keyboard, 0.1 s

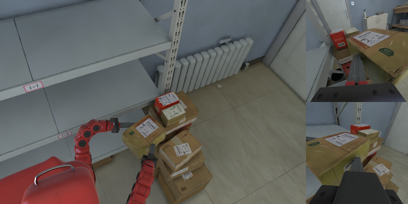R 96 1301 626, 20 32 92, 97 3 -22, 0. L -23 1301 762, 92 30 25, 23 11 -97, 0. Camera 2189, 6 81 58, 100 -7 0

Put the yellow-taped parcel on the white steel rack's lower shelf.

R> a7 r13 w13 q1 L> a8 r13 w11 q1
